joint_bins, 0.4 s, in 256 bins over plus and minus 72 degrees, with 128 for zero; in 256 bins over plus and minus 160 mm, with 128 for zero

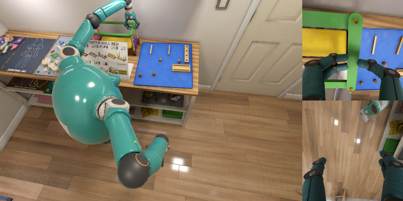R joints 65 134 -113 144 69 -36 -22, 112 -456 64, 1 1 -100, 64 77 1, 126, tips 0 -75 146, 12 74 147, -12 74 147. L joints 90 59 -63 45 -92 95 -44, 610 415 218, 3 -2 -100, 65 -76 4, 18, tips 0 18 129, 12 -17 130, -12 -17 130. Torso joints 472. Base. Camera -30 -603 1024, 30 41 -86, 75 -66 -5

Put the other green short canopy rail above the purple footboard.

128 128 128 128 128 128 128 255 128 128 128 128 128 128 128 128 128 128 128 128 128 128 128 128 41 128 147 148 128 106 146 128 106 146 128 128 128 128
